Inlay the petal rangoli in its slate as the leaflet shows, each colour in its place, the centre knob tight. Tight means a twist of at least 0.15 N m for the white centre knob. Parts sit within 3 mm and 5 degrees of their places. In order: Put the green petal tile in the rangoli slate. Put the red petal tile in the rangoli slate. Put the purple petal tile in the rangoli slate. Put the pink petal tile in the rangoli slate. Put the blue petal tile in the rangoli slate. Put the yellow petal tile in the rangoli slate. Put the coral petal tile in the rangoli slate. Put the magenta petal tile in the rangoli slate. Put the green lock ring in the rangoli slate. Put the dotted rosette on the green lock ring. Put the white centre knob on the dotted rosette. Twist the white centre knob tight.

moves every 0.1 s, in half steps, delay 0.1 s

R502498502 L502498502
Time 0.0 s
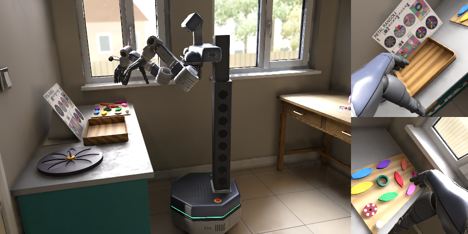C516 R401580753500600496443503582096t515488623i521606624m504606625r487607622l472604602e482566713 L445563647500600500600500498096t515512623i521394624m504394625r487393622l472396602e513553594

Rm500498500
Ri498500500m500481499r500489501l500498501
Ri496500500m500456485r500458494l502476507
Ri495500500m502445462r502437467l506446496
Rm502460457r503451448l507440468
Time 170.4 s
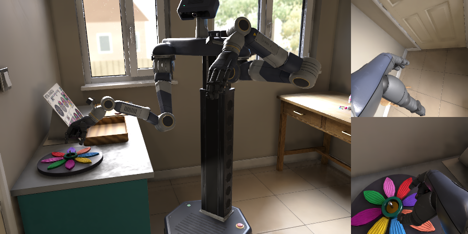C516 R380615568476577441408502539039t515509624i515583625m506543574r490540566l479539559e485610606 L535550496500600500562500578096t515512623i521394624m504394625r487393622l472396602e619539518

R514490621506540497500t500499500i500502500r500500501
R514494621506542497500e518510532
R514494621506542497500e516508528
R516496621503542496500e510508527
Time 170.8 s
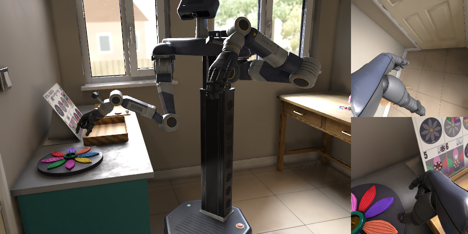C516 R383613595461579453424501565041t515508624i515585625m506543574r490540566l479539559e489613614 L535550496500600500562500578096t515512623i521394624m504394625r487393622l472396602e619539518

R514498623503542496500
R514498621505540495500
R514500621503542496500
R514500621503542496500
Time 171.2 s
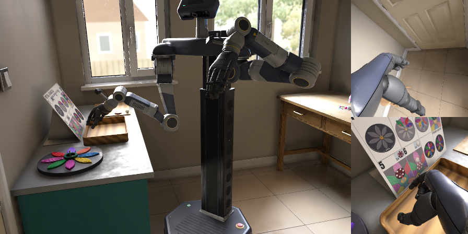C516 R385612621451582469448501586041t515508624i515585625m506543574r490540566l479539559e490614619 L535550496500600500562500578096t515512623i521394624m504394625r487393622l472396602e619539518

R513500619503542496500
R513502619503542494500
R511504620501542494500
R511504618501540494500
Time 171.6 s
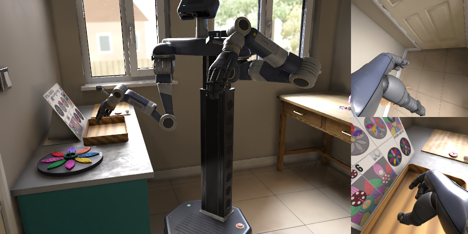C516 R388613648448584486477502597041t515508624i515585625m506543574r490540566l479539559e485613614 L535550496500600500562500578096t515512623i521394624m504394625r487393622l472396602e619539518

R511504618501540496500
R511504620501542496500
R511504620501542496500
R511504620501542494500
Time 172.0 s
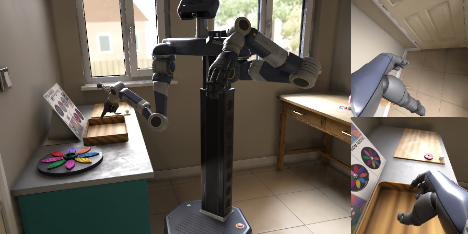C516 R391614674449586503508502600041t515508624i515585625m506543574r490540566l479539559e470609607 L535550496500600500562500578096t515512623i521394624m504394625r487393622l472396602e619539518

R509506618501542496500
R509508618501540496500
R509508620499540496500
R509510620499542496500
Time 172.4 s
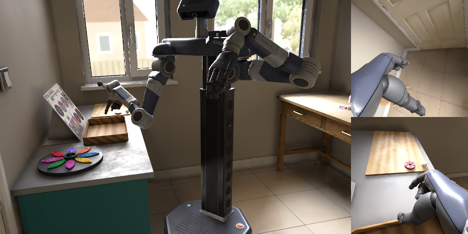C516 R393616701456588517538501592041t515508624i515585625m506543574r490540566l479539559e449602610 L535550496500600500562500578096t515512623i521394624m504394625r487393622l472396602e619539518

R509512620499542496500
R509514618499540496500
R509516616499540496500
R508520606499536496500
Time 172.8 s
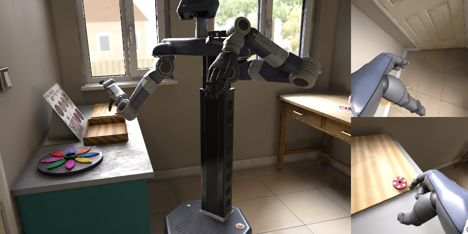C516 R396619727467590528565501576041t515508624i515585625m506543574r490540566l479539559e431593625 L535550497500600500562500578096t515512623i521394624m504394625r487393622l472396602e619539518

R505524588500530498500
R503524558500520500500
R500520530500510500500
R499510510500504500500
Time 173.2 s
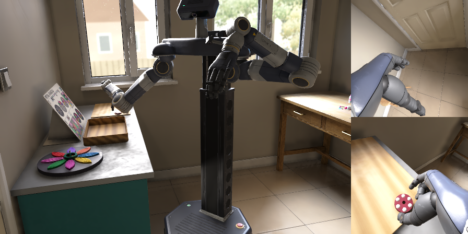C516 R397624741473591532576500565041t515508624i515585625m506543574r490540566l479539559e426589637 L535549497500600500562500578096t515512623i521394624m504394625r487393622l472396602e619539518

R500502502
hold
hold
hold
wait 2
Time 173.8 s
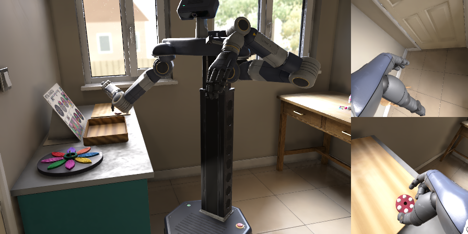C516 R397624741473591532577500564041t515508624i515585625m506543574r490540566l479539559e426589638 L535550497500600500562500578096t515512623i521394624m504394625r487393622l472396602e619539518

R502500500
hold
R502498500
R502498500
hold
R502506500
R500518500
R498526500e504504498
